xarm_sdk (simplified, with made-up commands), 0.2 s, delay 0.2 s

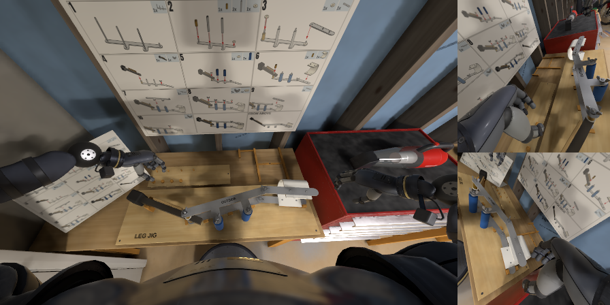R 304 -420 270, -1 8 -100, 80 60 4, 48, tips 14 15 124, 21 78 125, 4 78 125, -13 79 122, -28 81 109. L 419 261 250, -16 -21 -96, -70 72 -4, 21, tips 15 -22 124, 15 -72 125, 6 -43 74, -10 -40 66, -21 -39 60. Base. Camera 123 -3 776, 59 -3 -80, -4 -100 0
right.set_servo_cartesian([304.3, -419.7, 269.6, 177.8, -3.8, 127.2])
right.set_gripper_position(428)
right.move_thumb(14.5, 15.1, 124.5)
right.move_index(20.7, 78.3, 125.2)
right.move_middle(4.4, 78.4, 125.1)
right.move_ring(-13.0, 78.9, 121.7)
right.move_little(-27.5, 81.4, 108.9)
left.set_servo_cartesian([419.2, 261.3, 249.6, -177.8, -15.1, -136.3])
left.set_gripper_position(184)
left.move_thumb(15.0, -21.8, 124.4)
left.move_index(15.0, -72.1, 125.4)
left.move_middle(6.2, -43.0, 73.7)
left.move_ring(-9.8, -40.0, 66.2)
left.move_little(-21.3, -38.8, 59.7)
base.move(0.0, 0.0, 0.0)

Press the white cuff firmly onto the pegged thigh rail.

right.set_servo_cartesian([274.0, -450.9, 290.3, 178.4, -4.9, 116.0])
right.move_thumb(14.6, 15.9, 124.4)
right.move_index(20.6, 78.7, 124.9)
right.move_middle(4.4, 78.6, 125.1)
right.move_little(-27.4, 80.8, 109.6)
left.set_servo_cartesian([419.5, 261.4, 249.4, -177.8, -15.1, -136.3])
left.set_gripper_position(185)
left.move_thumb(15.2, -22.0, 124.4)
left.move_index(14.7, -71.9, 125.4)
left.move_middle(6.1, -43.0, 73.9)
left.move_ring(-9.8, -40.3, 66.0)
left.move_little(-20.9, -38.7, 59.0)
